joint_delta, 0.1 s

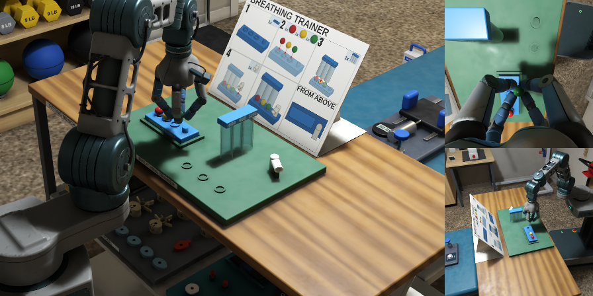R joints -6 -33 23 93 0 64 -105, 545 271 117, 0 0 -100, -80 60 0, 19, tips 0 -19 157, 19 0 157, 0 19 157, -19 0 157. Torso joints 534. Camera -203 -1054 1035, 46 69 -56, 84 -54 2

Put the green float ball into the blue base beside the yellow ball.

R454527574403501522518485t500503499i494500497m500493497r506500498
